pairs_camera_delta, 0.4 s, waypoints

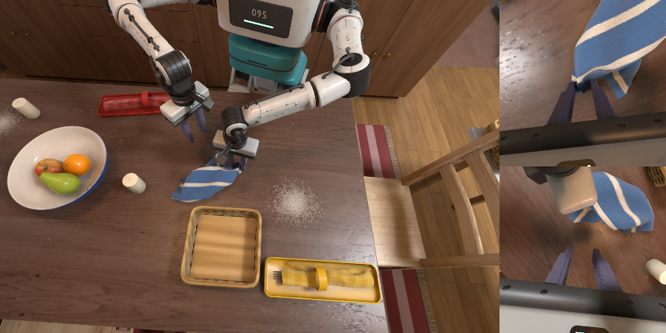R -172 -107 745, -2 43 90, -68 66 -32, 40. L -43 -5 821, -2 42 91, -96 -26 10, 32. Base. Camera 754, 2 -43 -90

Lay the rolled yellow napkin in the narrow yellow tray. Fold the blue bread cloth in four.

R: position x=+0 y=+0 z=+0 | L: position x=+0 y=+0 z=+1 grip=-3
